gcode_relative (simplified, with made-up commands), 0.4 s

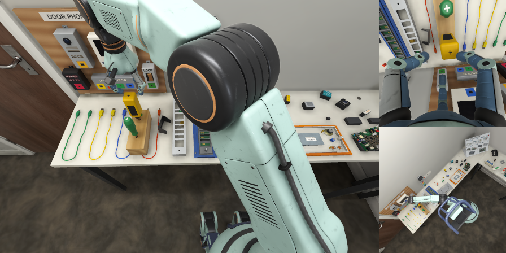R 465 403 258, 3 1 -100, 59 80 3, 62, tips 0 -39 147, 34 20 147, -34 19 147. Base. Camera 42 209 682, 52 -1 -85, -1 -100 0

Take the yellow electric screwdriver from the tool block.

G91 G1 X-11.2 Y14.9 Z0.3 A-0.3 B1.3 C5.5 S62.1
